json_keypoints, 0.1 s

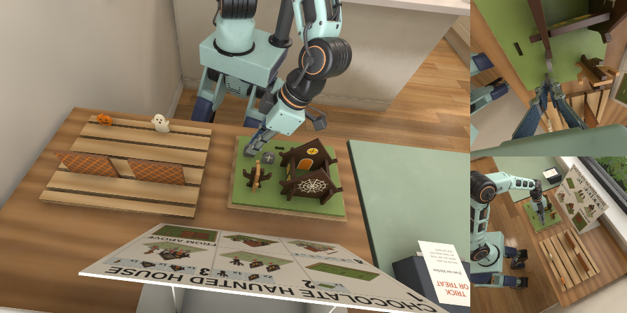R 390 240 55, 9 -30 -95, 93 36 -2, 7. Camera 772 340 545, -54 -21 -81, -45 89 7
{"arm": {"points": [379.1, 276.4, 169.1, 377.8, 235.5, 55.5, 403.0, 245.1, 55.0]}}

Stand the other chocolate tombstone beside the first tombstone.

{"arm": {"points": [378.9, 275.9, 166.7, 380.9, 236.7, 52.8, 399.7, 243.9, 52.5]}}
